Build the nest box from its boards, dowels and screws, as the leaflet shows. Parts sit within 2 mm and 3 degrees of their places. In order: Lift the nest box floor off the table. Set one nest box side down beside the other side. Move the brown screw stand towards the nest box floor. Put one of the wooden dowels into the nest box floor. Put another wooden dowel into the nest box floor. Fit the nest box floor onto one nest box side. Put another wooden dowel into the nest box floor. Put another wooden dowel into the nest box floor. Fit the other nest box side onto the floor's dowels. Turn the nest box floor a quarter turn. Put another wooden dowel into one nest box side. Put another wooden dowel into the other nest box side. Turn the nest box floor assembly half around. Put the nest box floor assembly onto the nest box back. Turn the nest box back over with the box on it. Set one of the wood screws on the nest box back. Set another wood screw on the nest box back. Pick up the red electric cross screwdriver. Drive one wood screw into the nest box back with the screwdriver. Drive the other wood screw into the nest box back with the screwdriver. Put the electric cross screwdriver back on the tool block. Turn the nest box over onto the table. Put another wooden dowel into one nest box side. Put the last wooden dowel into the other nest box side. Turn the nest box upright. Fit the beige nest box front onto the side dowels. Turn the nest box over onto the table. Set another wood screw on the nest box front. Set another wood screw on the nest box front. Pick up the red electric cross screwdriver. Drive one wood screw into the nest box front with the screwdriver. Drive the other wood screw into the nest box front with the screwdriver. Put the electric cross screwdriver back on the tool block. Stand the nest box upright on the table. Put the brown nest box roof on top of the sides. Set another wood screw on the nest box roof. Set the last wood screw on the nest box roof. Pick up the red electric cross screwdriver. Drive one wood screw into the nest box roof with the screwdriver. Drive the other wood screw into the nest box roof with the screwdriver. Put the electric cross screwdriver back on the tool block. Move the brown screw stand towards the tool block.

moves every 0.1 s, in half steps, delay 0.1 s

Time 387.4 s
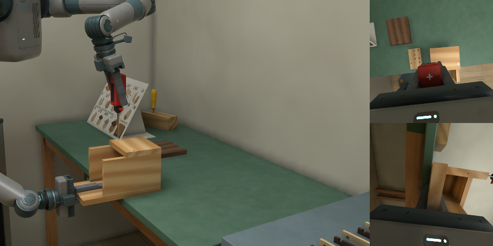C514 R443645603586500551500400500018e317595577 L450577627524596515555500416042e461490694

hold
L499522504
hold
L497522507
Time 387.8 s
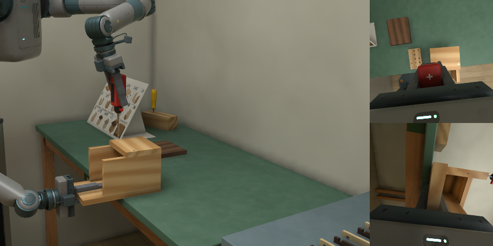C514 R443645603586500551500400500018e318595577 L450577627524596516555500416042e461490694

L497522507
hold
L497522505
L499522504
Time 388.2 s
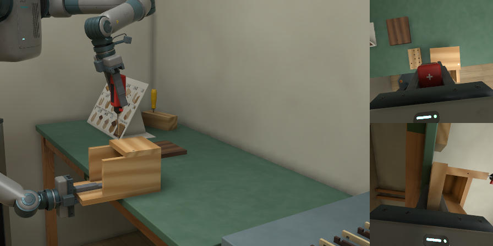C514 R443645603586500551500400500018e318595577 L450577627524596515555499416042e461490694

hold
L497522505
L497522507
L497522507
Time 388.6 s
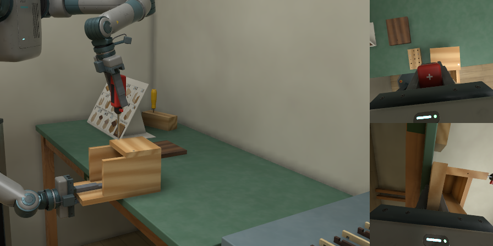C514 R443645603586500551500400500018e318595577 L450578627525596515555499416042e461491694

hold
L497524505
hold
hold
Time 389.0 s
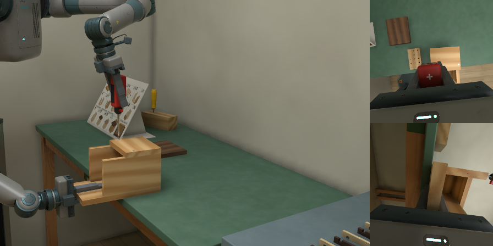C514 R443645603586500551500400500018e318595577 L450578627525596515555499416042e461491694

L497524507
L497524507
hold
L497524507
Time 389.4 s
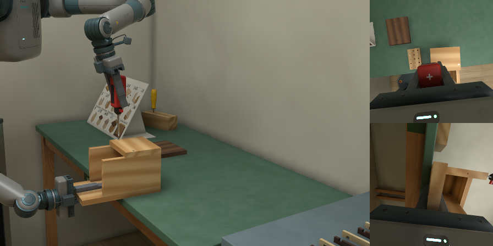C514 R443645603586500551500400500018e318595577 L450578627525596515555499416042e461491694

L497524505
hold
L497524505
hold
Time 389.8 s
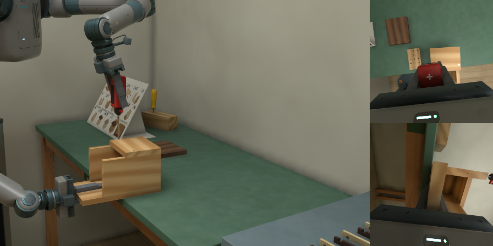C514 R443645603586500551500400500018e317595577 L451579627525596515555499416042e461491694

hold
hold
hold
L495524507
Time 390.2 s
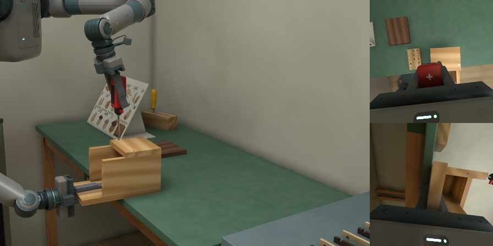C514 R443645603586500552500400500018e318595577 L451579627525596515555498416042e461491694

L495526507
hold
L495526505
L495526505
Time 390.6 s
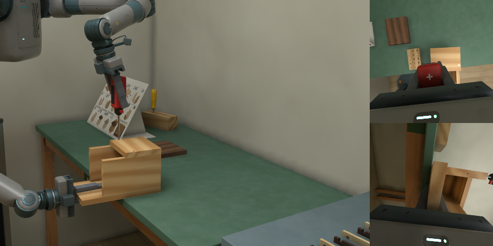C514 R443645603586500552500400500018e318595577 L451579627526596515555498417042e461491694

L495528505
hold
hold
hold
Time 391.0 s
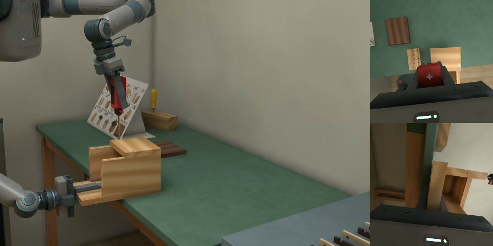C514 R443645603586500552500400500018e318595577 L451579627526595515555498417042e461492694

L495528507
hold
hold
hold
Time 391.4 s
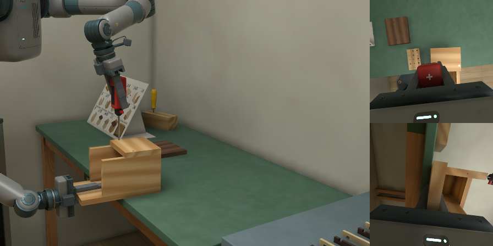C514 R443645603586500552500400500018e317595577 L451580627526595515555498417042e461492694

L493528508
hold
hold
hold
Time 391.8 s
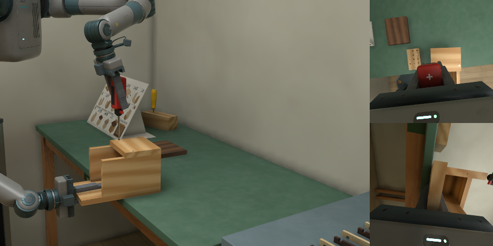C514 R443645603586500552500400500018e318595577 L451580627526595514555498417042e461492694

L493528508
hold
hold
hold
